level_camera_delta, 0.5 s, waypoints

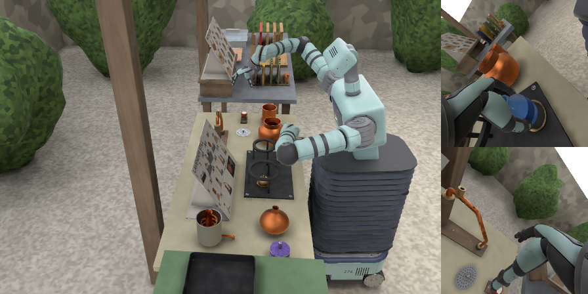R 95 911 1890, 0 100 0, -96 0 27, 81, tips 13 -10 103, 18 89 104, 3 90 105. L 295 1159 1629, -2 100 0, 16 1 -99, 43, tips 13 -7 104, 17 -62 105, 4 -62 105. Base. Camera 1922, -1 57 82, 100 2 0

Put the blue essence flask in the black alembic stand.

R500500500500500500500t500500500i500500500m500500500 L499525499500500501485t501483498i500510498m500507498
